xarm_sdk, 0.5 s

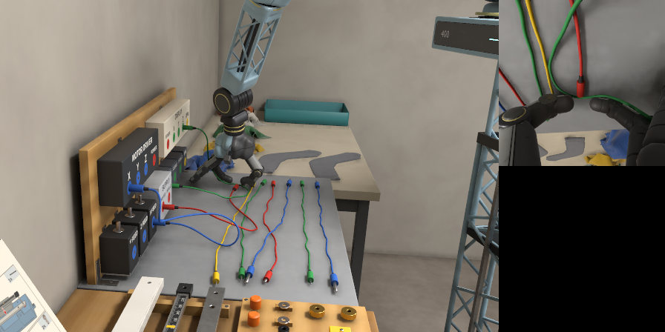R 640 -297 16, -10 -25 -96, 91 -41 1, 23, tips 0 -24 158, 30 125 157, 0 22 160, -30 122 159. Base. Camera 880 1143 529, -18 -94 -30, -98 18 4
arm.set_servo_cartesian([640.4, -297.3, 16.0, 179.4, 15.9, 65.4])
arm.set_gripper_position(130)
arm.move_thumb(0.0, -24.4, 157.6)
arm.move_index(30.3, 125.1, 156.6)
arm.move_middle(0.0, 22.3, 159.9)
arm.move_ring(-30.3, 122.1, 159.3)
base.move(0.0, 0.0, 0.0)

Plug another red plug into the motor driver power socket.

arm.set_servo_cartesian([649.1, -278.6, 11.8, 179.4, 15.9, 65.5])
arm.move_thumb(0.0, -24.7, 157.5)
arm.move_index(30.3, 125.0, 156.7)
arm.move_middle(0.0, 22.5, 160.6)
arm.move_ring(-30.3, 125.6, 155.9)
